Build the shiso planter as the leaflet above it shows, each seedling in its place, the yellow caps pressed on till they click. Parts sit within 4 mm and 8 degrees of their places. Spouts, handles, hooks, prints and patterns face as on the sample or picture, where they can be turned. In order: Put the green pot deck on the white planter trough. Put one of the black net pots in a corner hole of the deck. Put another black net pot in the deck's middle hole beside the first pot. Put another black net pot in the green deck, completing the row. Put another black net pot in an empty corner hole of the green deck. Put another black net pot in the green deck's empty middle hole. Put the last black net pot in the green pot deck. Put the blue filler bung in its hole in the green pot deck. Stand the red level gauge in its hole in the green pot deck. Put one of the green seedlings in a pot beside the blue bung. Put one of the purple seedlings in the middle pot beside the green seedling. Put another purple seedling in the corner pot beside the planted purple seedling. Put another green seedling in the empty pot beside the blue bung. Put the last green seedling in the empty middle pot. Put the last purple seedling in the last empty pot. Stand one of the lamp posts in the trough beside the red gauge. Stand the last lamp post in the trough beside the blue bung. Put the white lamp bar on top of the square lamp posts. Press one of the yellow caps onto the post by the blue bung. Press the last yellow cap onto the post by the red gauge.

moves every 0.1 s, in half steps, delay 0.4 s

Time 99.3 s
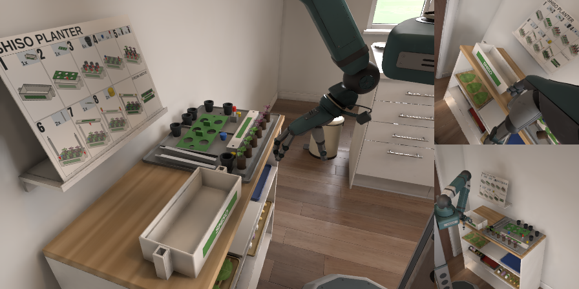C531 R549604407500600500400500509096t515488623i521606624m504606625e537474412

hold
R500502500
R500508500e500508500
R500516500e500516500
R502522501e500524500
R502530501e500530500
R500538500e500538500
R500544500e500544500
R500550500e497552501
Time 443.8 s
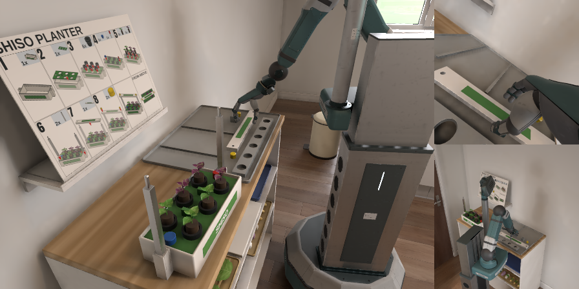C531 R523632522494599484406500535057t515511625i521583626m504583625e601507517

R500518500t500504500
Rt500503500i500498500
Rt500507499i500495499m500498499
Rt500502500i500498500m500499500
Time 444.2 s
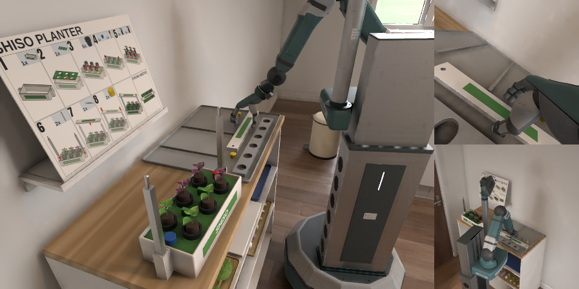C531 R522638521494599484406500534053t515512625i521580626m504580625e596510518

Rt500506499i500495499m500497499
Rt501509498i500493499m500495499
Rt501512498i500491499m500494499
Rt501512498i500491499
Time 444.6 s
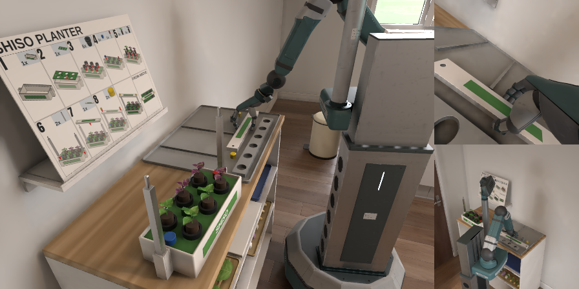C531 R522639521494599484406500534046t515517625i521577625m504578625e596511518

hold
Rm500496500
Rt501513498
hold
R500498500
R500490500
R500476500
R503452499
R503430499
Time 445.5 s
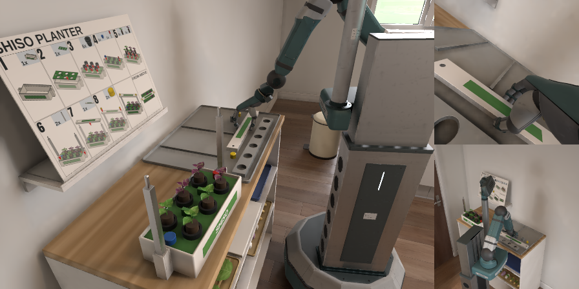C531 R522639521494599484406500534039t515519624i521573625m504574625e596511518

R500410500
R500398500
R500390500
R500388500
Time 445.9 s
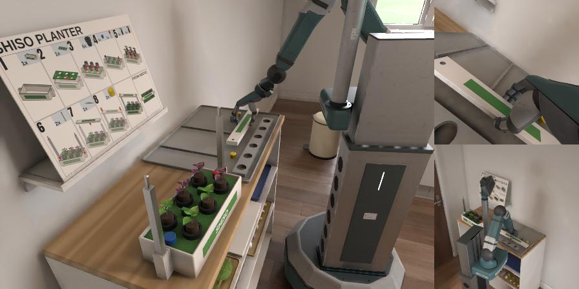C531 R522632521494599484406500534039t515519624i521574625m504574626e600508517

R500390500
R500390500
R501390498
R501392498
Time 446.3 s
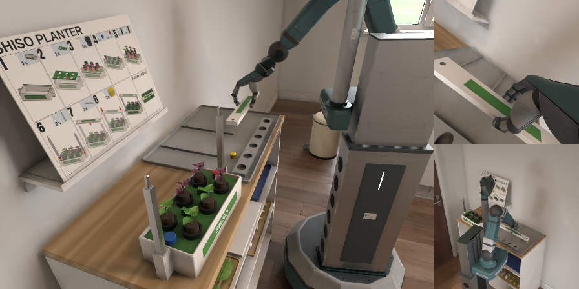C531 R522610521494599484406500534039t515519624i521574625m504574626e615499515

R500398500t500512498m500495498
R500404500
R500416500
R500428500
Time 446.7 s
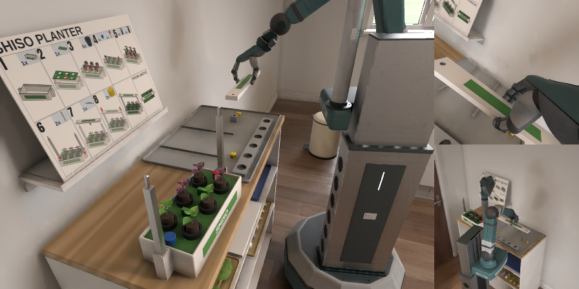C531 R522583521494599484406500534039t515519624i521574625m504574626e632493513

R500444500
R500456500
R498470499
R498482499
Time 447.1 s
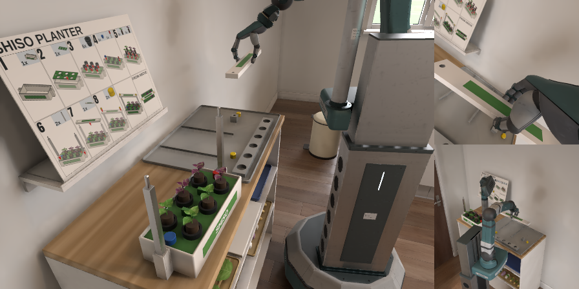C531 R522566521494599484406500534039t515519624i521573625m504574625e638492512

R500492500
hold
hold
hold
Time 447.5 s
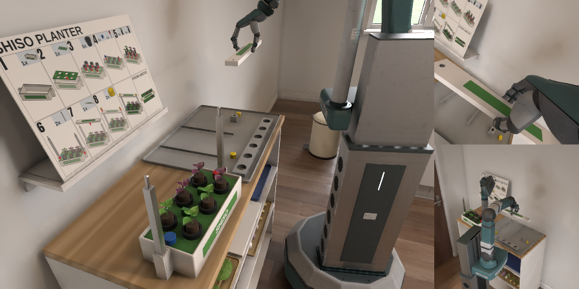C531 R522558521494599484406500534039t515519624i521573625m504574625e640492512

B498500500
B493500499
B486500497
B479500494
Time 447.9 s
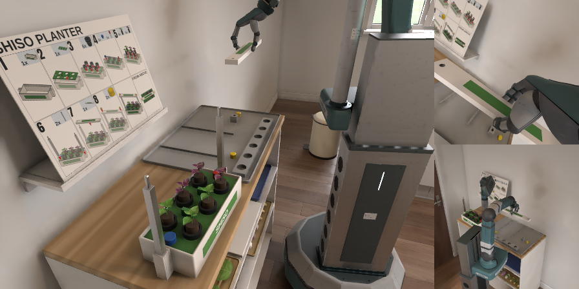C531 R522557521494599484406500534039t515519624i521573625m504574625e640492512

B472500492
B465500490
B458501488
B452501487
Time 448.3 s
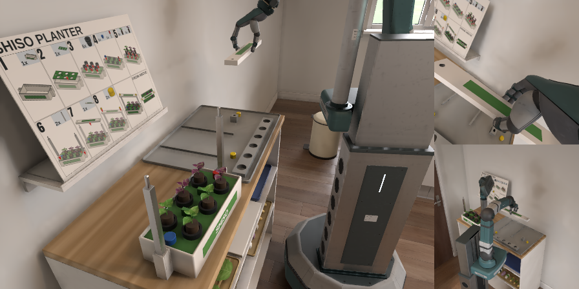C531 R521557518494599484406500534039t515519624i521573625m504574625e640492509

B447501488
B442501487
Rt502512498 B438501485
B434501485
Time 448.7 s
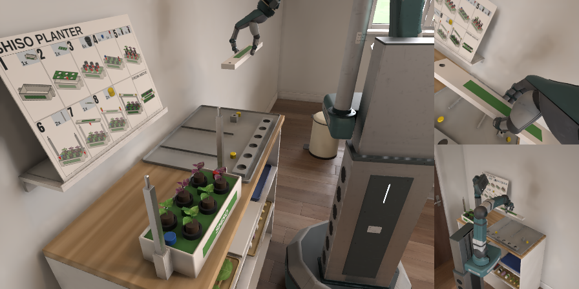C531 R519557506493599484407500537039t515519624i521573625m504574625e638492495

B432501485
B430501484
B429501483
B429501483
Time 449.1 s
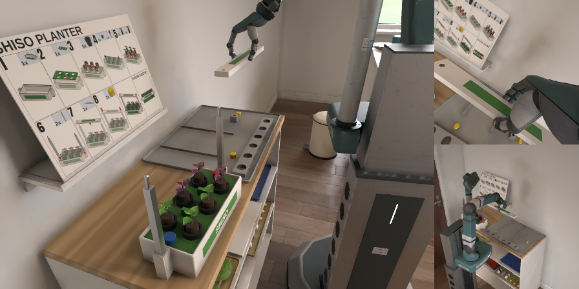C531 R516557486493599485409500541039t515519624i521573625m504574625e634492471

B429501483
B430501483
B431501483
B434501484
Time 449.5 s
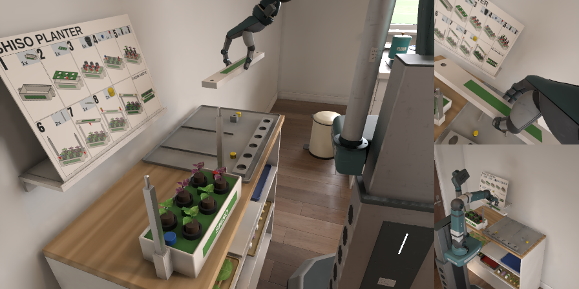C531 R510557462492599485411500546039t516519624i521573625m504574625e627492441

B437501485
B442501487
B446501488
B452501489
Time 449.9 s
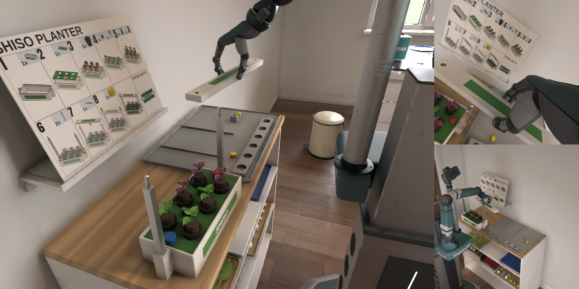C531 R503557436491599486414500551039t516519624i521573625m504574625e618492406

B458501490
B463501492
Rt500512498 B470501494
B477500496
